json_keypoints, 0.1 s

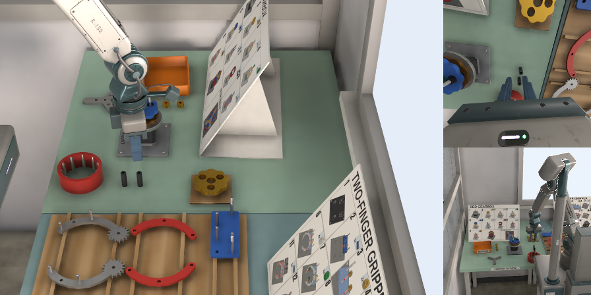R 433 184 85, 1 0 -100, 20 -98 0, 22. Base. Camera 631 -1023 1104, -1 77 -64, 100 1 0
{"arm": {"points": [431.0, 184.2, 205.2, 428.4, 204.9, 85.1, 437.0, 163.4, 85.3]}, "base": [0.0, 0.0, 0.000]}

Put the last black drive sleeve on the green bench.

{"arm": {"points": [430.6, 218.7, 242.1, 421.2, 237.0, 122.0, 443.0, 200.6, 122.3]}, "base": [0.0, 0.1, 0.000]}
